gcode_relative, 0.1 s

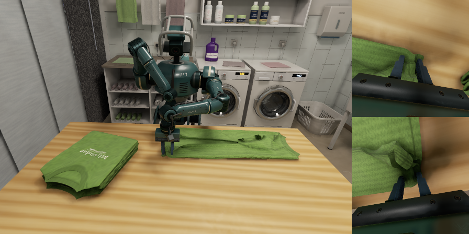R 332 20 16, 0 0 -100, 14 -99 0, 30. L 547 51 17, 1 0 -100, 14 -99 0, 30. Base. Camera 1320 216 621, -87 -14 -46, -17 99 2

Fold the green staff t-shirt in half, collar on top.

T1 G91 G1 X0.4 Y1.3 Z0.0 A0.0 B0.0 C0.0 S24.3
T2 G91 G1 X-0.3 Y0.8 Z0.0 A0.0 B0.0 C0.0 S24.0
